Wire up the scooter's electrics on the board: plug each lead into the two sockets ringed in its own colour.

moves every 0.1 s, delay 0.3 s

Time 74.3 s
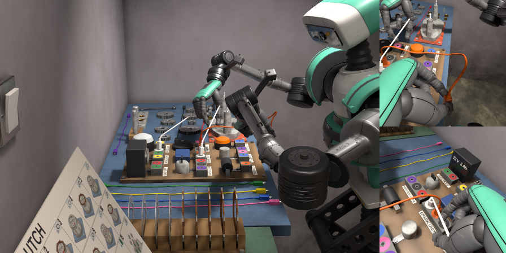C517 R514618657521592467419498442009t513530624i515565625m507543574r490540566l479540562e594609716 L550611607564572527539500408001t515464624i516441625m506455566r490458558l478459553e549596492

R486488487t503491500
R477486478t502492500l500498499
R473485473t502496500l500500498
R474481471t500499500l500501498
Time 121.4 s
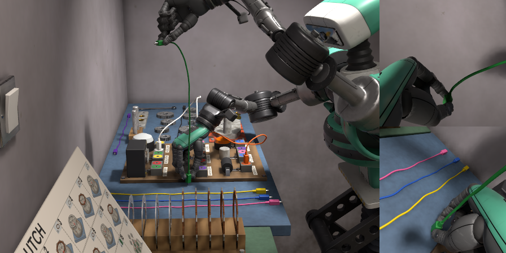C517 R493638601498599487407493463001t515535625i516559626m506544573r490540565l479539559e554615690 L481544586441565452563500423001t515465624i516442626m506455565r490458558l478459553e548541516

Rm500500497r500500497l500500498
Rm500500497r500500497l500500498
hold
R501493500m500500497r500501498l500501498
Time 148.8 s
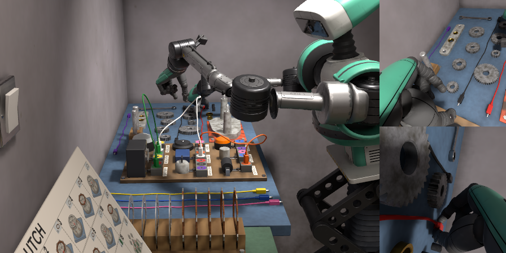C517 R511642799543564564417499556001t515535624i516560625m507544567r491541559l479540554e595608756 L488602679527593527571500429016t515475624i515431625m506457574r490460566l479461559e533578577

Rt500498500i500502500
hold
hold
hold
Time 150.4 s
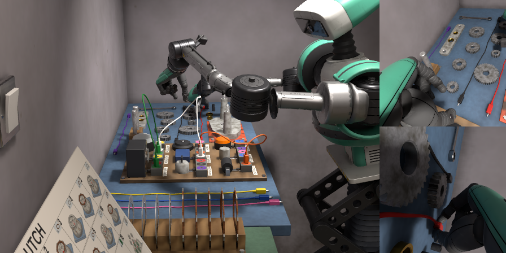C517 R511642799543564564417499556001t515535624i516559625m506544570r490540562l479540556e595608756 L488602679527593527571500429016t515475624i515431625m506457574r490460566l479461559e533578577

Rt500506499i501493498m500500497r500501498l501501498e500507497
Rt500503500i501495499m500501498r500501498l500501498e500518492
Rr500501499l500500499e499527487
Rt501506498i501494498e498530484
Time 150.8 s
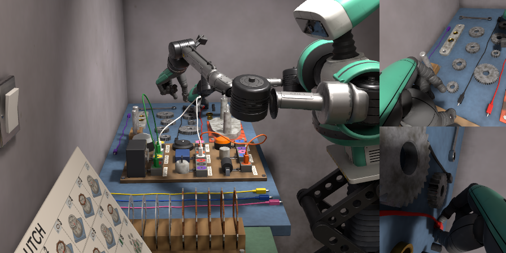C517 R511642799543564564417499556000t515536624i516559625m506544566r490541559l479541553e595608756 L488602679527593527571500429016t515475624i515431625m506457574r490460566l479461559e533578577

Rt501508497i501493497e496530482
R501500501t501509497i501491497m500500499r500501499l500501499e495527483
Rt501509497i502490496e497516489
Rt501510497i502488496
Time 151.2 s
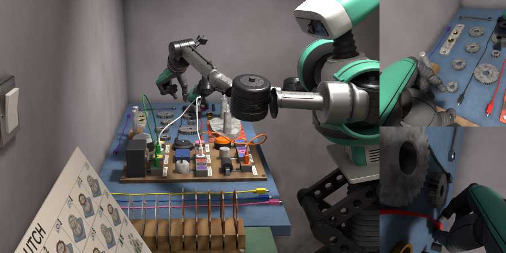C517 R511642799543564564417499556001t515536624i516559625m506545565r490542558l478541552e595617751 L488602679527593527571500429016t515475624i515431625m506457574r490460566l479461559e533578577

R500500500m500500499
Rt500507498i501492498r499501499
Rt500503499i500496499
R500499500m500500501r500500501l501499501
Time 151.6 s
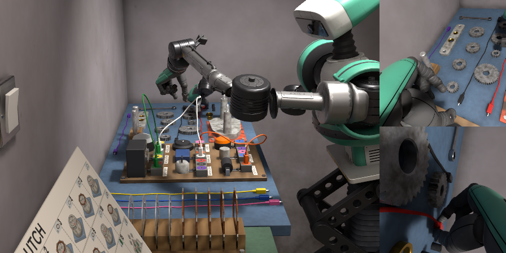C517 R511642799543564564417500556001t515536624i516559625m506545564r490543557l478542551e593624747 L488602679527593527571500429016t515475624i515431625m506457574r490460566l479461559e533578577

R499491498500497500500m500499502r500499502 L501501501
R496479496500493500500 L501503501
R490466493499489501500 L502505501
R485458490499487501500 L502507501
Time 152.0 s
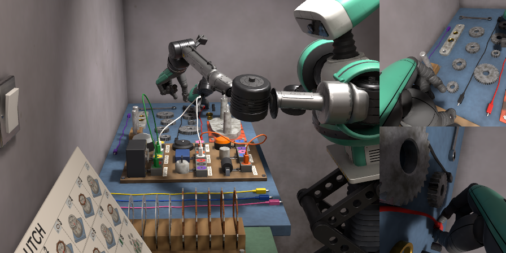C517 R511642799543564564417500556002t515535624i516559625m506545563r490543556l478542551e593624747 L488602679527593527571500429016t515475624i515431625m506457574r490460566l479461559e533578577

R484451486499485501500 L502509501
R486447483499483500500 L502510501
R490444479498482500500 L502510501
R495444476498481501500t501506498i501494498m500500501l500500501 L502510501
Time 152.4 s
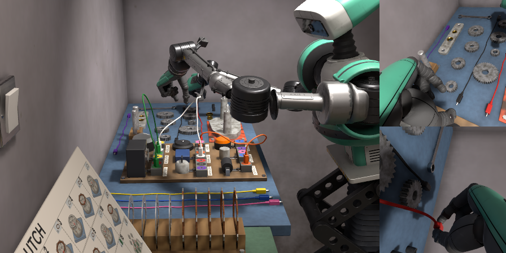C517 R506628796532565569410500543001t515535624i516559625m506544565r490542558l479541552e593621749 L489604679527593527571500429016t515475624i515431625m506457574r490460566l479461559e533579577

R499445473498481501500t500507498i501492498m500501500 L501510501
R500446472499481501500t501508498i502491497m500501499r500500499l500500499 L501509501
R500447470499481500500t501509497i502490496m500501498r500501498 L501509501
R501449468498481500500t501511497i502489496l500501499 L501510501e500501499
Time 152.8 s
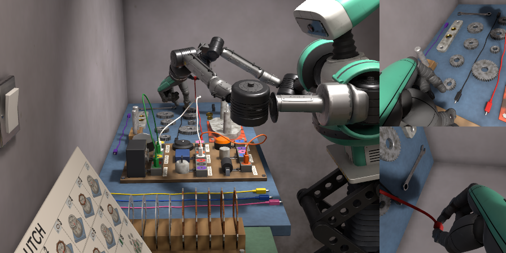C517 R501607788513566573402500518001t515536624i516559625m506544565r490542558l478541553e592614752 L489609680527593527571500429016t515475624i515431625m506457574r490460566l479461559e532581576

R501450466498481500500i501489496l500501499 L501511501
R501452464498481500500m500500499 L501510500
R500454462498481499500 L501510500
R499455460498481499500 L500510500
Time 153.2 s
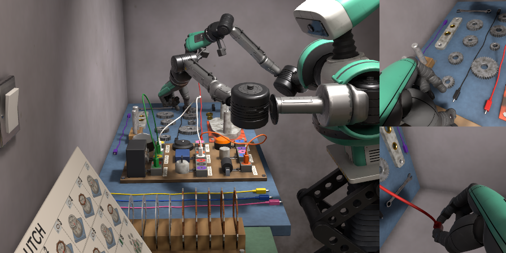C517 R501586775494568573400500492001t515536624i516558625m506545563r490543557l478542551e590607755 L490613680527593527571500429016t515475624i515431625m506457574r490460566l479461559e532583576

R499457457498481500500 L500510500
R498460455498480500500 L500510500
R496464453498480499500 L501510500
R495466451498480499500e468479487 L501510500
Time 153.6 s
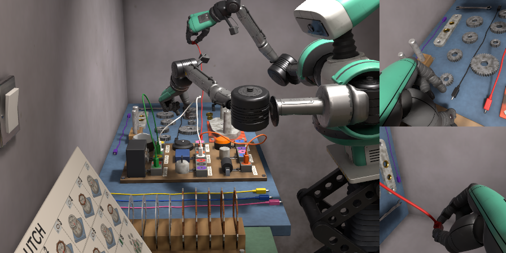C517 R500567760476569568406500466000t515536624i516559625m506545563r490543556l478542551e584597756 L490617680527593527571500429016t515475624i515431625m506457574r490460566l479461559e533584576

R494470451498482499500t501509497i502490497r500500499e477475490 L500510500
R494474454498483499500t501510497i502489497e480477490 L500509500
R494479458499485499500t501511496i502488496e483480490 L501508500
R493483461499486499500e485484490 L501508500
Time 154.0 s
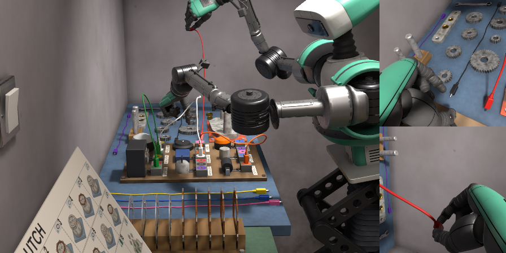C517 R498553740459571558419500442001t515536624i516559625m506545563r490543556l478542551e572589752 L490621680527593527571500429016t515475624i515431625m506457574r490460566l479461559e533587575

R493486464499488500500t500509497i501490496 L500506500
R494489467499489500500t500508498i501491497 L500506500
R495492472499491500500t500504499i501495498 L500505500
R495494476499493500500m500500502r500500501l501499501e490493491 L500504500
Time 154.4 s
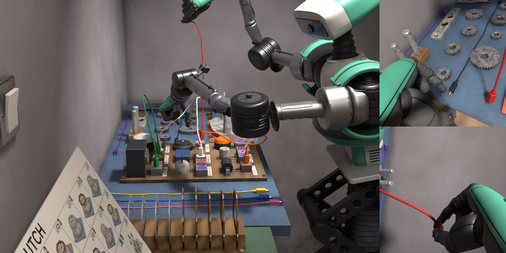C517 R495546725451572549430501428000t515536624i516559625m506545563r490543556l478542551e565580748 L490624680527593527571500429016t515475624i515431625m506457574r490460566l479461559e533588575

R496496480499495500500r500499502l501499502e495492495 L500503500
R497496483500496500500i501495499m500499502e498491497 L501502500
R498497488500497500500 L501502500
R499498491500498500500
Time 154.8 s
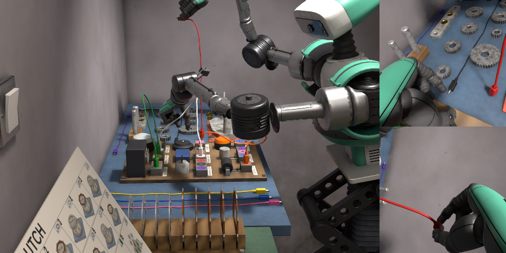C517 R492542713445573541440500420001t515536624i516559625m506545563r490543556l478542551e559577743 L490626680527593527571500429016t515475624i515431625m506457574r490460566l479461559e533589575

R499501495
R499503498499499500500 L500500500
R500503500
R501501500500500500500
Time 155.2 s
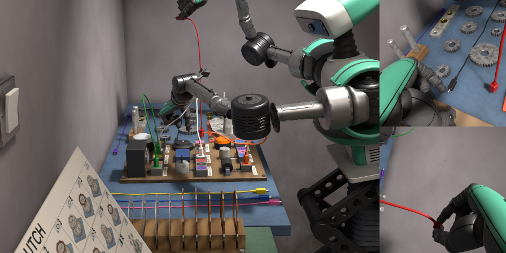C517 R491542707444573539444500417001t515536624i516559625m507544565r490542558l478541553e558575742 L490627680527593527571500429016t515475624i515431625m506457574r490460566l479461559e533590575

hold
hold
R500500500
hold
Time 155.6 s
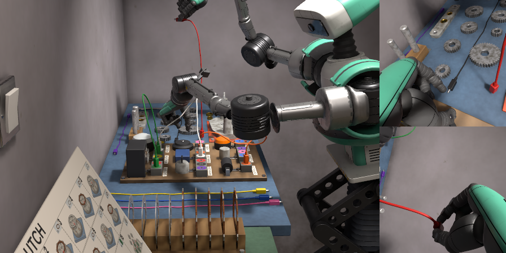C517 R491542707443573538444500417001t515536624i516559625m507544565r490542558l478541553e558576742 L490627681527593527571500429016t515475624i515431625m506457574r490460566l479461559e533590575

L502501501500497500500
L504502502500493500500
L509506506499488501500
L515511510499486502500
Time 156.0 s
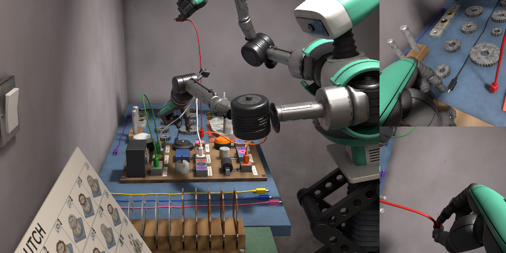C517 R491542707444573538444500417001t515536624i516559625m507544565r490542558l478541553e558575742 L490627681527593527571500429016t515475624i515431625m506457574r490460566l479461559e533590575

L521514516499485502500
L524515520499484501500e499496512
L522513521499486501500e499496518
L517510520499490500500
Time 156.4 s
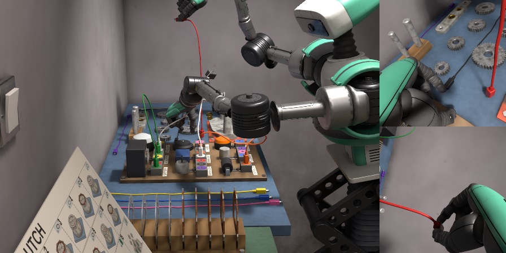C517 R491542707444573538444500417001t515536624i516559625m507544565r490542558l478541553e558575742 L494631683521593530581500442016t515475624i515431625m506457574r490460566l479461559e533589574

L510505513
L505502506500498500500
hold
hold
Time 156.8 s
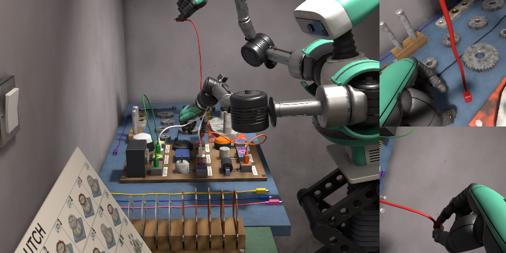C517 R491542707444573538444500417001t515536624i516559625m507544565r490542558l478541553e558576742 L502636692515594531590500456016t515475624i515431625m506457574r490460566l479461559e533588580

hold
L504502506501499499500
L507504512502498499500
L509504515
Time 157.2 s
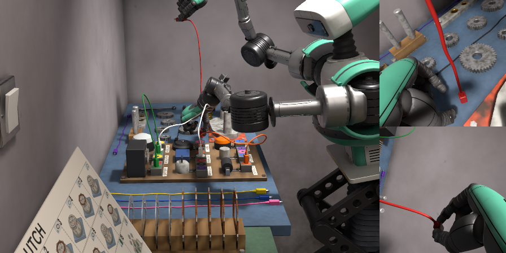C517 R491542707444573538444500417001t515536624i516559625m507544565r490542558l478541553e558576742 L502636692514594532590501457016t515475624i515431625m506457574r490460566l479461559e533588582

L507502512
Rt501504499m500500501r500500501 L504501507
hold
L500500500
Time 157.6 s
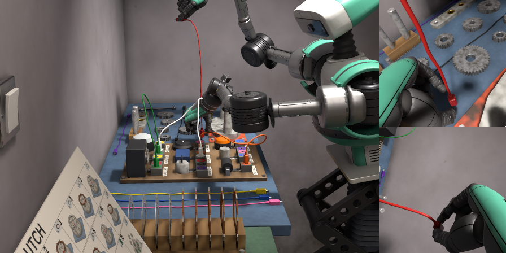C517 R491542707444573538444500417001t515536624i516559625m507544565r490542558l478541553e558576742 L505637697515593534591500459016t515475624i515431625m506457574r490460566l479461559e533589585

Lt500497500i500502500
Lt500495500i500504500
Li500505500
L500499500t500496500i500505500
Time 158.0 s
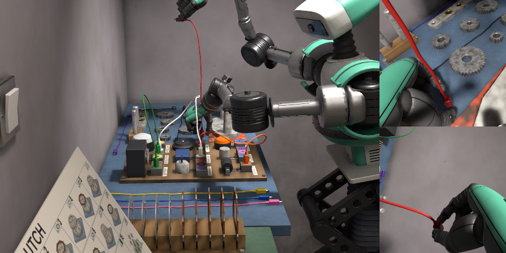C517 R491542707444573538444500417001t515536624i516559625m507544566r490542559l478541553e558576742 L505638698515593534591500459016t515475624i515431625m506457574r490460566l479461559e533590587

Lt499496500i500505500
Lt499496500i500505500
Lt500496500i501505500
Lt500496500i500505500
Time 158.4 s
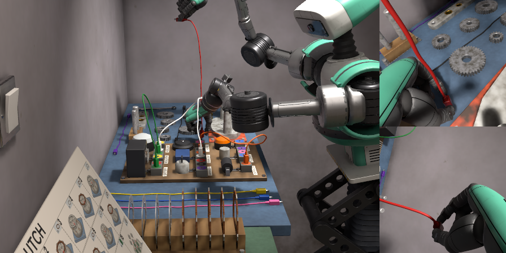C517 R491542707444573538444500417001t515536624i516559625m507544566r490542559l478541553e558576742 L505638698515593534591501459008t515469624i515436625m506457574r490460566l479461559e533590587

Lt500496500i500505500
Lt500497499i500503499
Lt501492497i502508497m500500498r500500498l500499499
Lt501488495i502512495m500500497r500500497l501500497
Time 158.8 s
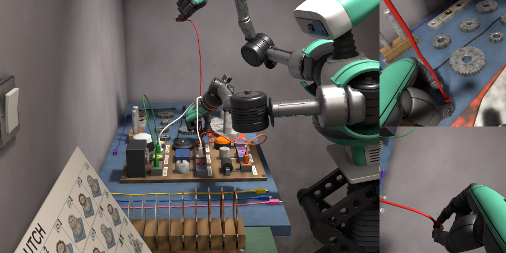C517 R491542707444573538444500417001t515536624i516559625m507544566r490542559l478541553e558576742 L505637698515593534591501459002t515466625i516441626m506457574r490460566l479461559e533590587

Lt501487496m500500497r500500497l501499497
Li502512496m500500497r500500497
Lm500500497r500500497l501499498
Lm500500497r500500497l500500498
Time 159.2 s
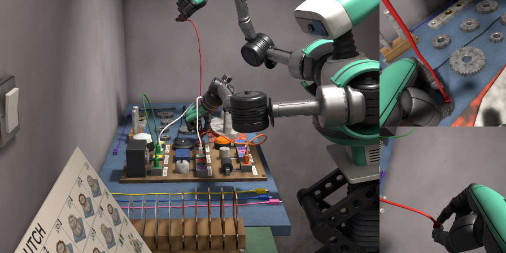C517 R491542707444573538444500417001t515536624i516559625m507544566r490542559l478541553e558576742 L505638698515593534591501459000t515465624i516443625m506456572r490460564l479461557e533590587

Lm500500497r500500497l500500498
hold
R500500500499501499500 L500494499m500500497r500499497l500499498
R500499500497503496500 L500485498
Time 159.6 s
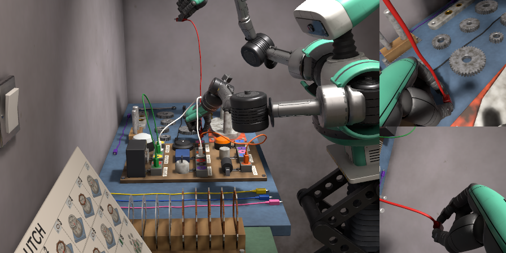C517 R491542707444573538444500417001t515536624i516559625m507544566r490542559l478541553e558576742 L505638698515593534591501459000t515464624i517442626m506456569r490460561l479460555e533590587

R499500498495506493500e497491496 L500474495t502488496m500500497l500499498e498486495
R498501497494508491500e498487496 L501466492e498481491
R498504496492509489500e499487497 L500460486m500499498r500499499l500499499
R498507494490510488500e501487498 L500456481
R497510493489511488500e499491497 L499457475
